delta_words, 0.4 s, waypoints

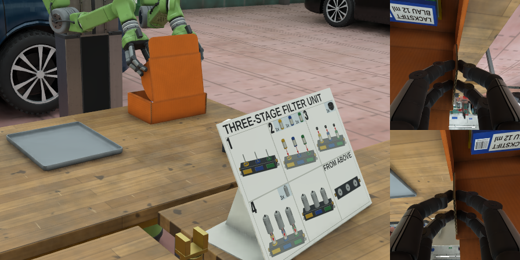R -162 422 1806, 34 79 -51, 84 -1 54, 0, tips 18 -6 146, 18 7 146, -18 8 146, -18 -6 146. L 11 423 1939, 40 80 -46, 75 1 66, 0, tips 18 7 147, 18 -6 146, -18 -8 146, -18 5 146. Base. Camera 602, 1 33 94, 100 -3 0

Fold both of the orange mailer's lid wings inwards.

R left 21 down 35 away 29 tipnear 19 cw 4 tipright 16t500516491i500479488m500478488r500519490 L left 22 down 35 away 28 tipnear 21 ccw 3 tipright 14t500483491i500523487m500521489r500479488 B500500500
